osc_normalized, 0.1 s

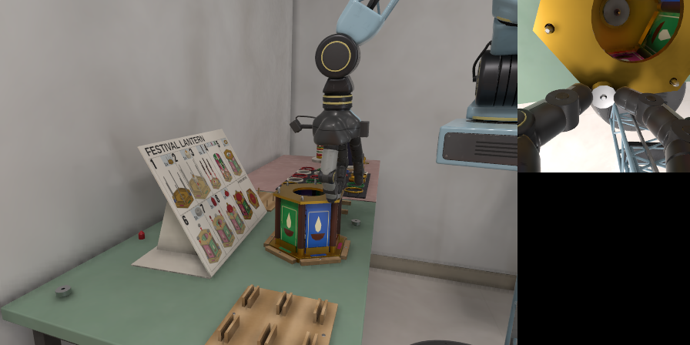R 354 338 163, 1 -10 -100, 9 -99 10, 19, tips 0 -23 176, 30 95 177, 0 20 178, -30 94 176. Camera 88 1027 357, 55 -81 -21, -82 -57 0

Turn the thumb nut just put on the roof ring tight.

[0.000, 0.000, 0.000, 0.003, 0.005, 0.129, 0.74, 0.000, 0.000, 0.000, 0.000, 0.000, 0.000, 0.000, 0.000, 0.000, 0.000, 0.000, 0.000]
